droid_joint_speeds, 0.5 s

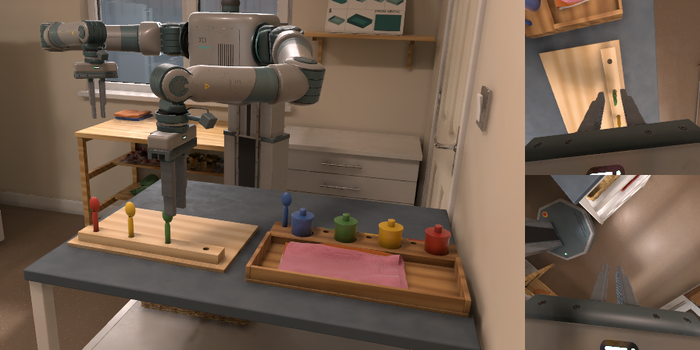R joints 88 59 -82 139 94 -95 19, 416 -265 188, 1 0 -100, 87 -49 0, 16. L joints 80 40 -76 66 80 -93 131, 739 375 119, -1 -1 -100, 96 28 -1, 36. Torso joints 767. Base. Camera 1456 1062 505, -80 -52 -30, -55 83 3

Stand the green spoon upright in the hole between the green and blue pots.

[0.00, 0.00, 0.00, 0.00, 0.00, 0.00, 0.00, 0.87, -0.07, -0.05, -0.07, -0.06, -0.01, 0.13, 0.00, 0.72, -0.001, 0.000, 0.000, 0.000]
